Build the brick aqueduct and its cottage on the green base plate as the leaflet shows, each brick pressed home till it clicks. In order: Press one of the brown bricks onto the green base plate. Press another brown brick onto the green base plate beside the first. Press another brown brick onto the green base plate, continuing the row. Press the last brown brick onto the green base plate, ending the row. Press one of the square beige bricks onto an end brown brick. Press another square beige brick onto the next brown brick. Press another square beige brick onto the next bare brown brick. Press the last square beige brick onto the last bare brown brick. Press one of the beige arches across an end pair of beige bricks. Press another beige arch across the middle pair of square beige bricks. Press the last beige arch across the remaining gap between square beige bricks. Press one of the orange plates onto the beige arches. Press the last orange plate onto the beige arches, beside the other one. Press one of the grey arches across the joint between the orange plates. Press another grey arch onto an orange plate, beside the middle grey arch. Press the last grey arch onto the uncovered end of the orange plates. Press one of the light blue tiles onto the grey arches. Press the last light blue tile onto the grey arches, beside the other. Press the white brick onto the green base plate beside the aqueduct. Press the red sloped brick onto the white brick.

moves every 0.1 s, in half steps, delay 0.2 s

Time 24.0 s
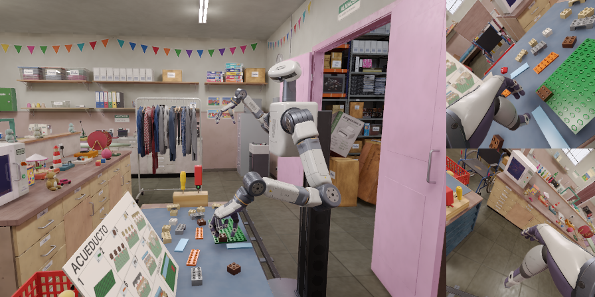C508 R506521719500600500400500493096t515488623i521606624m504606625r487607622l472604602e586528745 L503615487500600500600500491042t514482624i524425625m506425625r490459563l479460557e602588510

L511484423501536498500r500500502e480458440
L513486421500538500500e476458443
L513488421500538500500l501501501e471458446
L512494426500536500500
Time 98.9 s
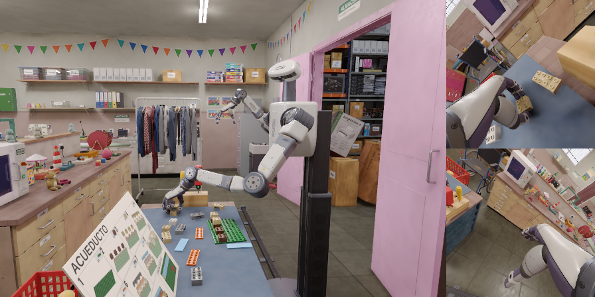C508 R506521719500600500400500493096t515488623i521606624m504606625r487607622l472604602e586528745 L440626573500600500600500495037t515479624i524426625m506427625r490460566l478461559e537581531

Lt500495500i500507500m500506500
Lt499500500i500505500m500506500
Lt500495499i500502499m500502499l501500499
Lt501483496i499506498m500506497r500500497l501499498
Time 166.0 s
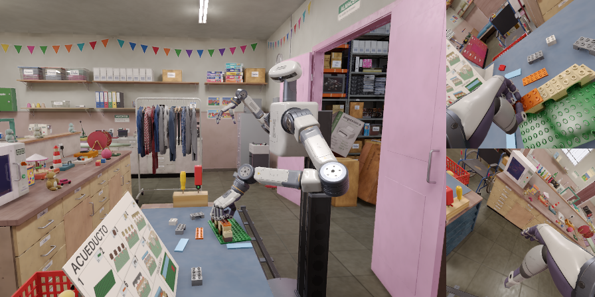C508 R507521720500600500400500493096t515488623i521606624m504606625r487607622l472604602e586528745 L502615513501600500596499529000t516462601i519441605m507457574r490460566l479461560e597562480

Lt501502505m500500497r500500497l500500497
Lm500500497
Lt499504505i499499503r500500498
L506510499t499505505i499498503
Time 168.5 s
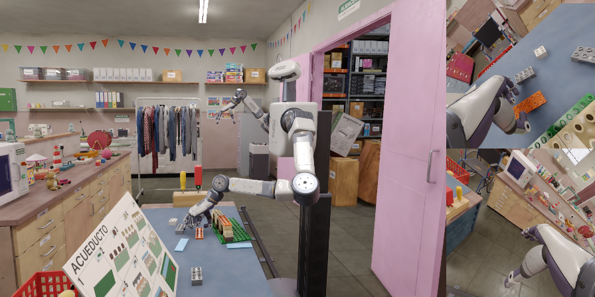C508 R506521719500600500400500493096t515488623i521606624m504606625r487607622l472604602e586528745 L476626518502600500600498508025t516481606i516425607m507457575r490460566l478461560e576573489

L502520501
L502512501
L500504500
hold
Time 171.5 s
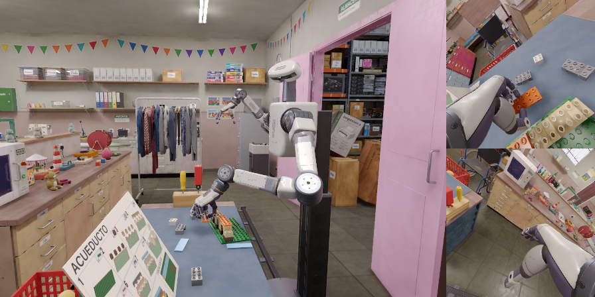C508 R506521719500600500400500493096t515488623i521606624m504606625r487607622l472604602e586528745 L483614526503600505599496516016t517475607i517433608m507456563r490459557l478459551e579573488

L543480544507488497500r500498499
L532502531506492499500
L518522517503496499500
L505530506
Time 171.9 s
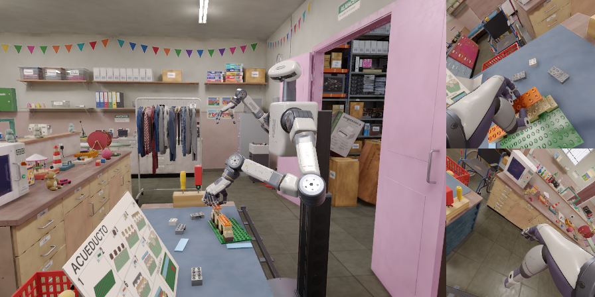C508 R506521719500600500400500493096t515488623i521606624m504606625r487607622l472604602e586528745 L494606536503599510596495526016t517475607i517433608m507455563r490457556l478459551e582574489

L500524500
hold
L500504500
hold
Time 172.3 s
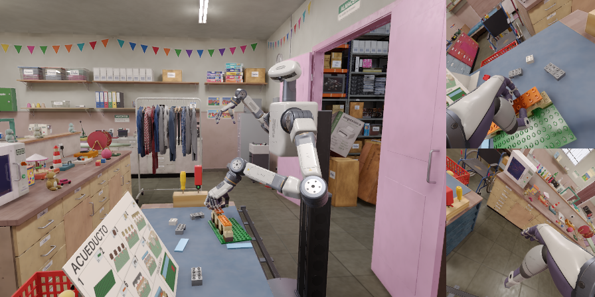C508 R506521719500600500400500493096t515488623i521606624m504606625r487607622l472604602e586528745 L495611537503599511596494527016t517475607i517433608m507455563r490457556l478459551e585576491

hold
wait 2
L501506498
L504512498
L506510499
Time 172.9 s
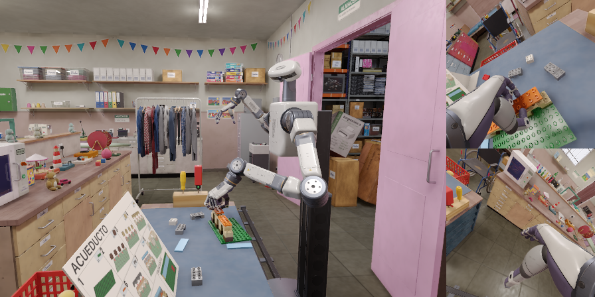C508 R506521719500600500400500493096t515488623i521606624m504606625r487607622l472604602e586528745 L495612538503599511596494527016t517475607i517433608m507455563r490457556l478459551e585576491

L504506498
L501506498498500499500
L501508498
L501508498
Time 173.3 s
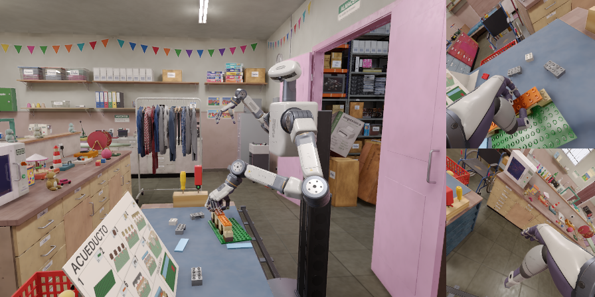C508 R506521719500600500400500493096t515488623i521606624m504606625r487607622l472604602e586528745 L496614537503599511596494527016t517475607i517433608m507455563r490457556l478459551e587576491

L501510498
hold
hold
hold
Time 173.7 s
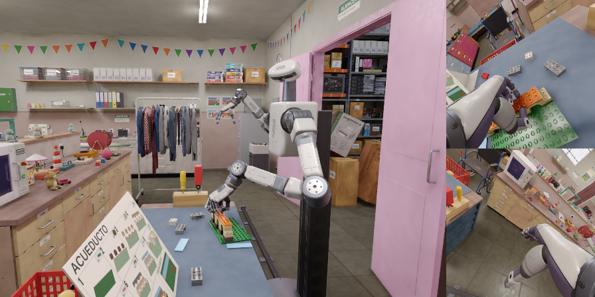C508 R506521719500600500400500493096t515488623i521606624m504606625r487607622l472604602e586528745 L496615537503599510596494527016t518475606i517432608m507455563r490457556l478459551e587576491

L498504499t499496499i501505498
L498500499t500499500i501502500
Lt500501500i500499500
L500500500t499503500i499497500
L500494500t499505501i499495500
L500486500t499504500
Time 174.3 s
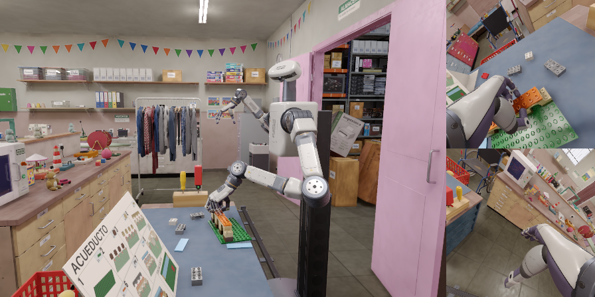C508 R506521719500600500400500493096t515488623i521606624m504606625r487607622l472604602e586528745 L496615537503599510596494527017t518475606i517432608m507455563r490457556l478459551e587576491

L500482500m500501505r500501502l500501501
L500484500t501493500i501507500m500502512r500503510l501502509
L500490500497500501500t501488500i502512500r500503510l501502509
L500496500493498500500i501511500
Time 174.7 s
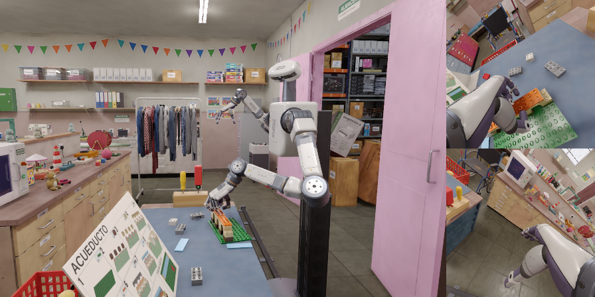C508 R506521719500600500400500493096t515488623i521606624m504606625r487607622l472604602e586528745 L496612537503599510596494527023t517480606i517427608m507456565r490457557l478459551e586576491

L500500500493498500500t500493500
L498502499493498500500t499504499i500502499m499500500
L500504500493498500500t500498497i501507496m500500498r500500498l500500498
L500504500493498500500t500501500i500500499m500499500r499500500l500501500
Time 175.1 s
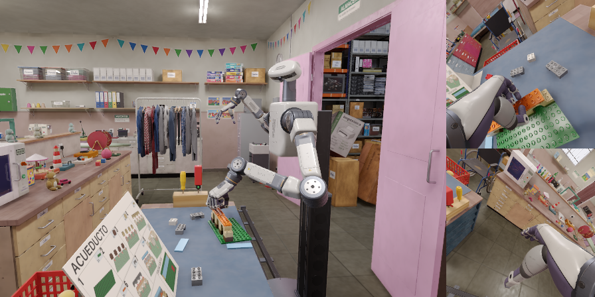C508 R506521719500600500400500493096t515488623i521606624m504606625r487607622l472604602e586528745 L496611536503600506596495528005t517468607i518439608m507457574r490460566l479461560e585576492

L500506500t501498501i500499501r500500501l500501500
L500508500497500501500t500500501i499498502r500500501l500500501
L500518500t501494497i501506498m500500498r500499498l500499498
L500530500t500499500i500499500m500501500r500499500l500499500
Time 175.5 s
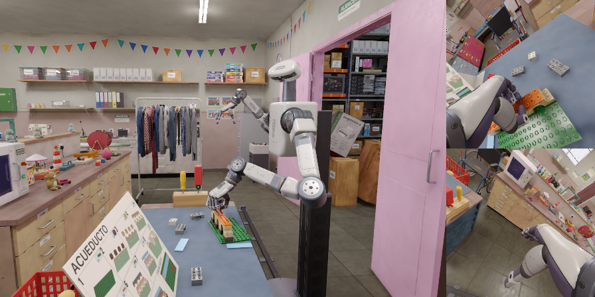C508 R506521719500600500400500493096t515488623i521606624m504606625r487607622l472604602e586528745 L496612536503600502596497529005t518468606i518440607m507456574r490460566l479462559e584577493

L503540499t500500501r500500501
L504546501t500502503i499495503m500500501
L503546502t500503505i499495505
Lt500502504i499497503
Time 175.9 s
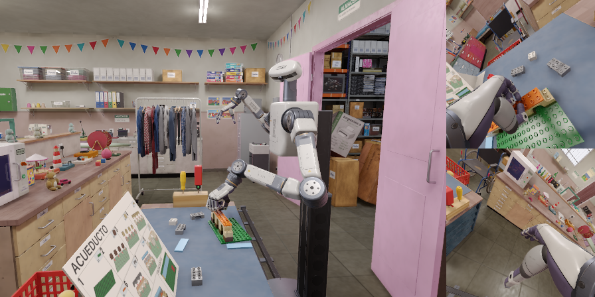C508 R507521720500600500400500493096t515488623i521606624m504606625r487607622l472604602e586528745 L496614536501600501596499529000t518464602i519442604m507457574r490460566l478461559e585578493

Lt500500504i499500503m500500498r500500498l501500498
Lt501498503i500502502m500500497r500500497
Lm500500497l501500497
Lt501499503m500500497r500500497
L503534502l500500498
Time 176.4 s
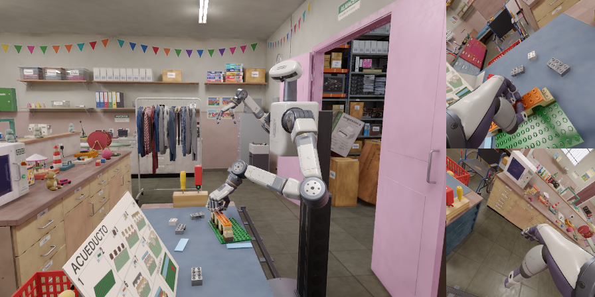C508 R507521720499600500400499493096t515488623i521606624m504606625r487607622l472604602e586528745 L496615536500600501596499529000t517463601i519442603m507456572r490460565l479461558e585578494

L502506501t500503505i499499504m500500499r500500499l500500499
L502476501t500506505i499495505m500500502r500500502l500500502e485492490
L500462500t500509505i499493504m500501504l500500503
L500464500
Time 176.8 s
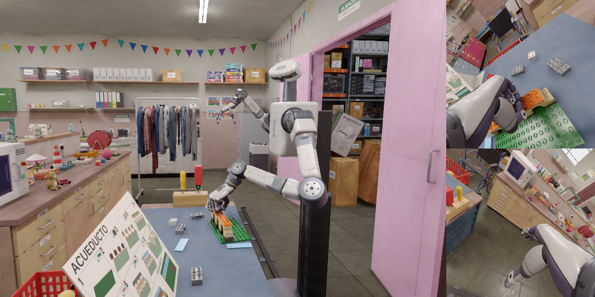C508 R507521720500600500400500493096t515488623i521606624m504606625r487607622l472604602e586528745 L495614536502600501596498529000t518460602i519443604m507456570r490460562l479460556e585578494

L502480501t500504501m499500503r500500502l500500502
hold
hold
hold
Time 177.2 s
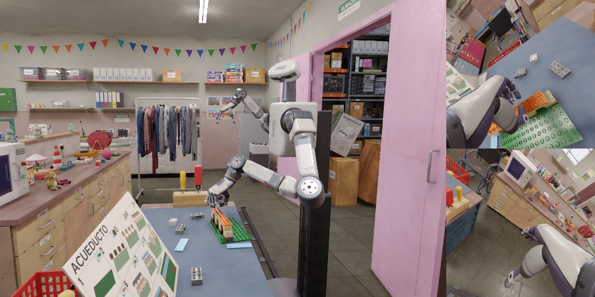C508 R506521719500600500400500493096t515488623i521606624m504606625r487607622l472604602e586528745 L496608536503600501596497529007t518469606i518437608m507457574r490460565l479461559e582577492

hold
hold
Lt500500501i499499501
Lt500505507i499493509m500499508
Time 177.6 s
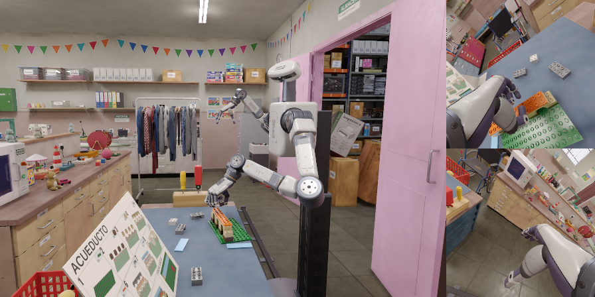C508 R506521719500600500400500493096t515488623i521606624m504606625r487607622l472604602e586528745 L495608536503600501596497529008t518470606i518436608m506457574r490460566l479461559e582577492

Lt500518516i500478517m499492528
Lt501533517i504466515m499465546
Lt498535509i506468506m500443540
Lt499523501i506481499m501452521
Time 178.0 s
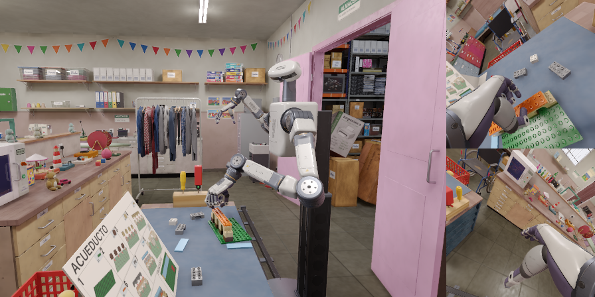C508 R506521719500600500400500493096t515488623i521606624m504606625r487607622l472604602e586528745 L495608536503600501596497529019t518476614i517427618m506456585r490460566l479461559e582577492

Lt497511498m502472503
Lt498505499m501487500
hold
Lt500497501i500502501m500504500
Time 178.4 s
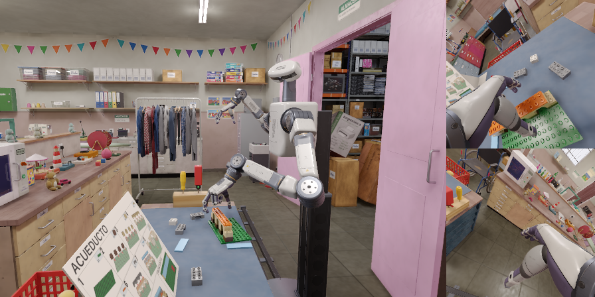C508 R506521719500600500400500493096t515488623i521606624m504606625r487607622l472604602e586528745 L495608536503600501596497529096t516510623i523395624m506401625r490460566l479461559e582577492

L497492498500502500500t500484501i500517501m500512500
L492482497500504500500t500485501i500516501m500512500
L482478495500506500500t500488500i500512500m500512500
L471482492500508500500t500489500i500512500m500512500
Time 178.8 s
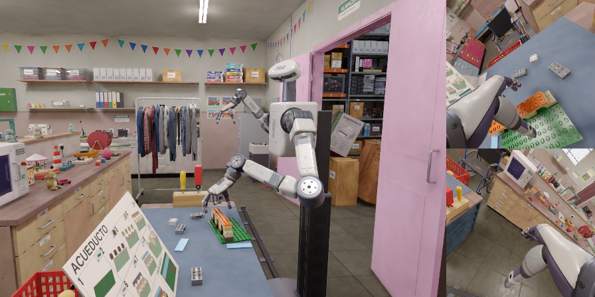C508 R506521719500600500400500493096t515488623i521606624m504606625r487607622l472604602e586528745 L495608536503600501596497528091t515507624i524400625m506401625r490460566l479461559e582577492

L459490489500510500500t500487500i500513500m500512500
L450496485499514502500t500487500i500512500m500512500
L441502484499514502500t500493500i500501500m500503500
L439506483499514502500t500501500i500501500m500501500
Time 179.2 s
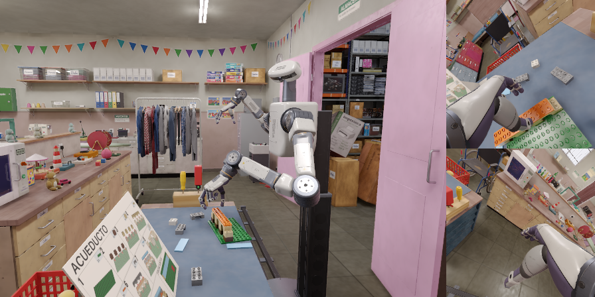C508 R506521719500600500400500493096t515488623i521606624m504606625r487607622l472604602e586528745 L489604534503600501597497523057t515490625i524419625m506417625r490460566l479461559e577575491

L436508483501516503500t500498500i500503500m500503500
L435510482501516503500t501486497i499510498m500509498r500499498l500500498
L436512483501514503500t500498500i500501500m500501500r500500501l500501500
L439514483501514503500t500501500m500499500r500500501l500500501
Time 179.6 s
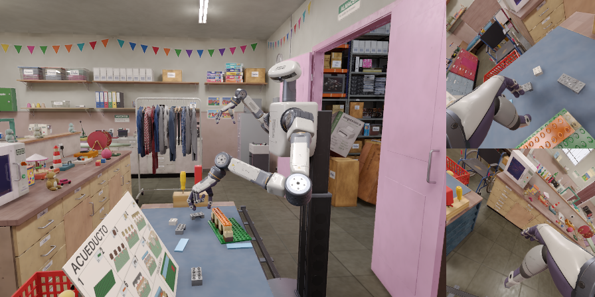C508 R506521719500600500400500493096t515488623i521606624m504606625r487607622l472604602e586528745 L476605531502600500599498512047t515484625i524423625m506422625r490460566l479461559e569574491

L444516483499514502500m500498501
L448520484499514502500
L459526489502512501500
L470530491502510501500
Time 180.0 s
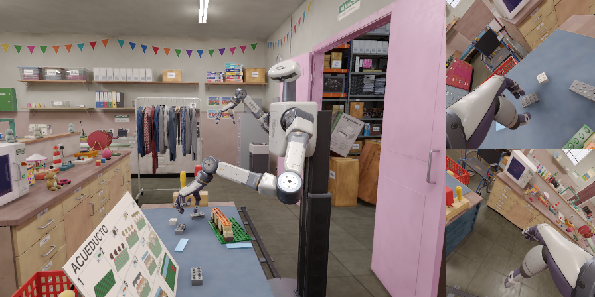C508 R506521719500600500400500493096t515488623i521606624m504606625r487607622l472604602e586528745 L463608527501600500600499501041t515481624i524425625m506424625r490460566l478461560e561573493

L480530494499508502500
L489530498499506502500
L496524499
L500518500
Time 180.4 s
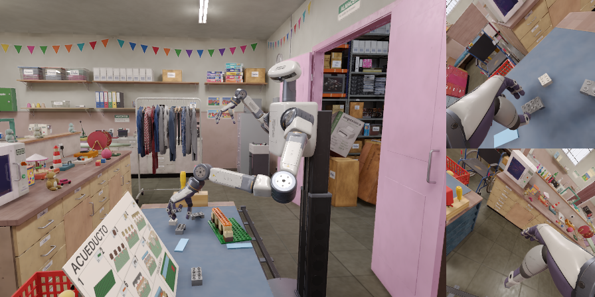C508 R506521719500600500400500493096t515488623i521606624m504606625r487607622l472604602e586528745 L456614525501600500600499493042t515481624i524425625m506425625r490460566l478461560e557573494

L500510500
L502506501
hold
L500500500
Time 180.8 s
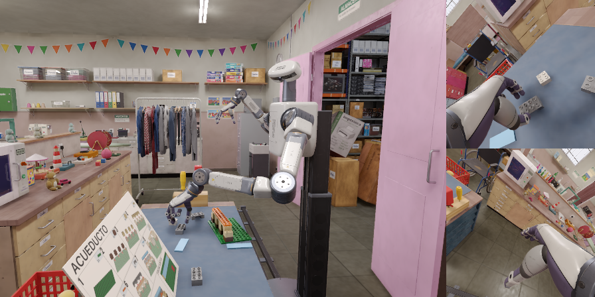C508 R506521719500600500400500493096t515488623i521606624m504606625r487607622l472604602e586528745 L456618525501600500600499492042t515481624i524425625m506425625r490460566l478461560e557574495

hold
L500510500
L500526500t500499500i500502500m500502500
L499534502t500496500r500500499l500500499
L499532502501500503500t500499500i500501500m500501500r499500500
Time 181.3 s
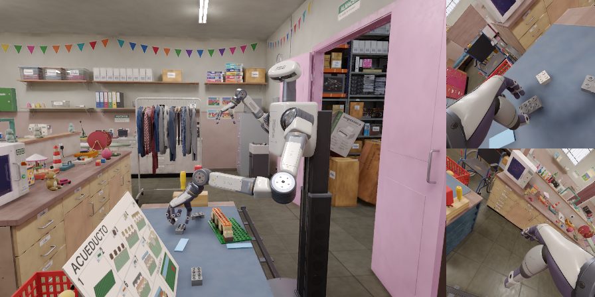C508 R506521719500600500400500493096t515488623i521606624m504606625r487607622l472604602e586528745 L456619525501600500600499492042t515481624i524425625m506425625r490460566l478461560e558574496

L500522500i500501500
hold
Ll501500500
Lt500499500i500502500m500502500r501500500
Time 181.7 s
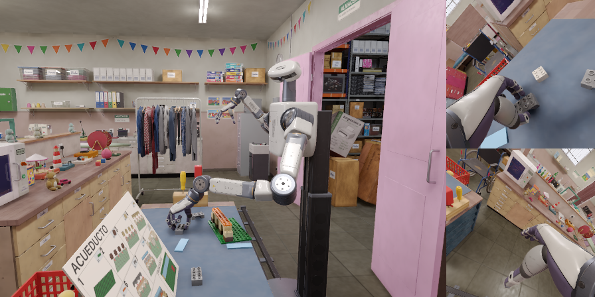C508 R506521719500600500400500493096t515488623i521606624m504606625r487607622l472604602e586528745 L456625525500600500600500492038t515479624i524426625m506427625r490460566l478461559e559576497

Lt500496500i500505500m500505500
hold
Lt500496500i500505500m500505500
Lt500496500i500505500m500505500
Lt500501500i500502500m500505500
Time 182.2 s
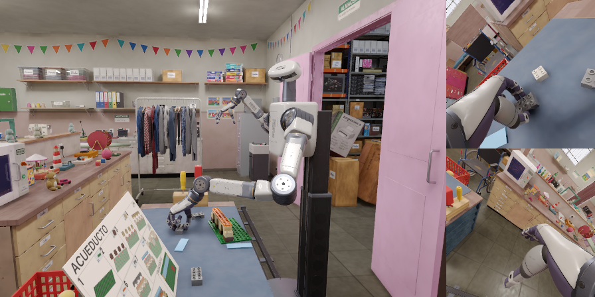C508 R506521719500600500400500493096t515488623i521606624m504606625r487607622l472604602e586528745 L456625525500600500600501492032t515477624i524431625m506430625r490460566l479461559e559576497

Lt500496499i500502499m500502499
Lt501487497i499505498m500504498r500500497l500500498
Lt502480495i499507498m500506497
Li499508498m500507497l501500497
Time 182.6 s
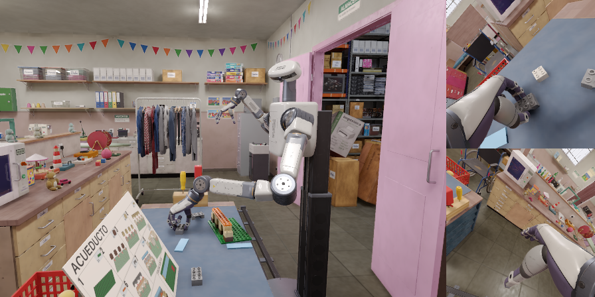C508 R506521719500600500400500493096t515488623i521606624m504606625r487607622l472604602e586528745 L456625525499600500600501492029t515478624i524433625m506434626r490460566l479461559e559576497

Lt501482495i499509498m500508497r500500497
Lm499509497l501500498
Lr500500497l500500498
hold
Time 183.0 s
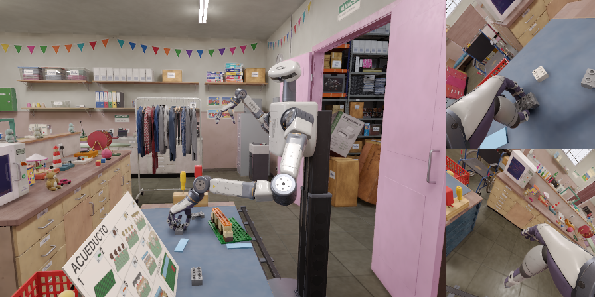C508 R506521719500600500400500493096t515488623i521606624m504606625r487607622l472604602e586528745 L456625525500600500600501492027t515475624i524433625m507433625r491460563l479461556e559576497

L502484501r499500497l500500498
L504464501500498500500
L527450499500492500500r500499497l500499498
L556446500500484500500
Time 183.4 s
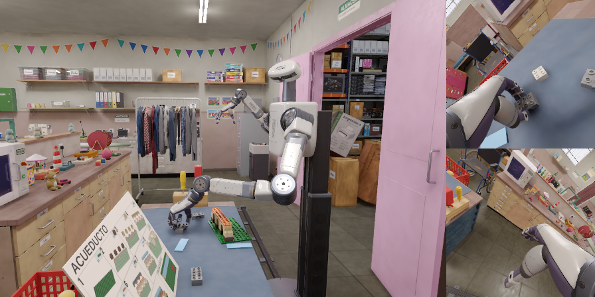C508 R506521719500600500400500493096t515488623i521606624m504606625r487607622l472604602e586528745 L456624525500600500600500492027t515475624i524433625m506433625r491460560l479461554e559575497

L582446500500480500500
L594446501501478498500r499499499l500499499
L598446502501478498500
L597446501500478500500e561476467
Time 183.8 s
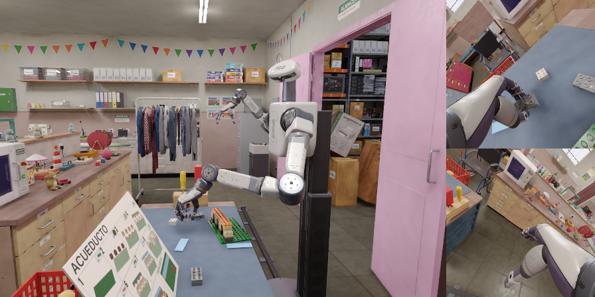C508 R506521719500600500400500493096t515488623i521606624m504606625r487607622l472604602e586528745 L466613525499600500600501502027t515475624i524433625m506433625r491459557l479460552e567574492

L594452501500478500500r500498499l500499499
L589462501501480498500
L572484501499484497500
L553506500499488497500
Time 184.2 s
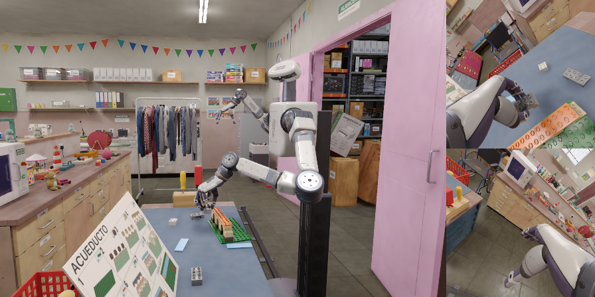C508 R506521719500600500400500493096t515488623i521606624m504606625r487607622l472604602e586528745 L487602525498600500598502518027t515475624i524433625m506433625r490458556l478458551e581570485

L532524500501492498500
L513532499501494498500
L503526499
L499514502
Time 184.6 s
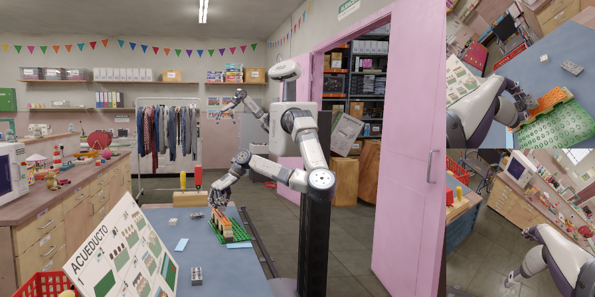C508 R506521719500600500400500493096t515488623i521606624m504606625r487607622l472604602e586528745 L499601526499600501596501527027t515475624i524433625m506433625r490457556l478458551e590568484

hold
L500502500
hold
hold
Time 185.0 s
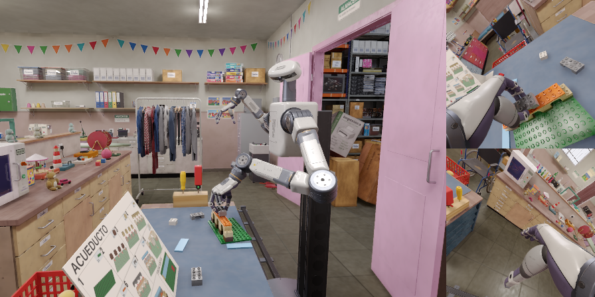C508 R506521719500600500400500493096t515488623i521606624m504606625r487607622l472604602e586528745 L499605526500600501596500529027t515475624i524433625m506433625r490457556l478458551e591569485

hold
L501502498499500502500
L503506499498500503500
L503508499
L502508501
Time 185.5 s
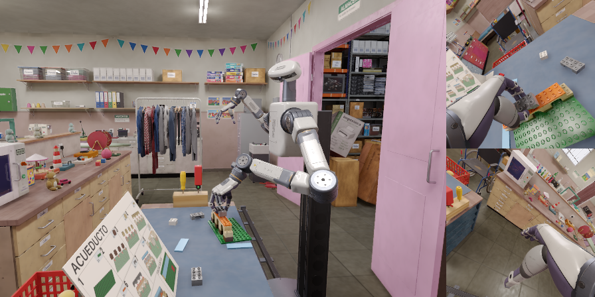C508 R506521719500600500400500493096t515488623i521606624m504606625r487607622l472604602e586528745 L499605525499600500596501529027t515475624i524433625m506433625r490457556l478458551e591569485

L500508500
L500510500
hold
hold
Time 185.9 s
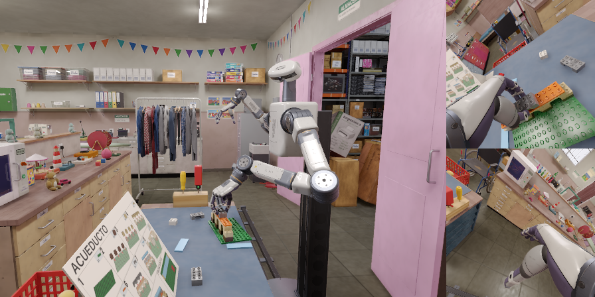C508 R506521719500600500400500493096t515488623i521606624m504606625r487607622l472604602e586528745 L499607526498600500596502529027t515475624i524433625m506433625r490457556l478458551e592570485

hold
L500502500t501487497i499507498m500507498
L501500498t500496499i500502499m500502499
Lt500501500i500499500m500499500
L500498500t500503500i500497500m500497500
L500490500t500504500i500496500m500496500
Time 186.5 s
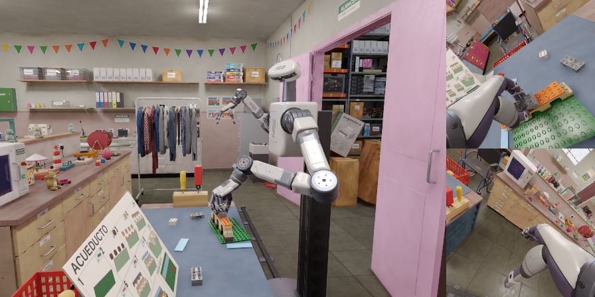C508 R506521719500600500400500493096t515488623i521606624m504606625r487607622l472604602e586528745 L499607525498600500596502529028t515475624i524433625m506433625r490457556l478458551e592570485

L500480500
L500476500t500501500i500497500m500497500r500501502l500501501
L500476500t500494500i500506500m500506500r500503510l501503509
L500486500t500488501i500511500m500512500
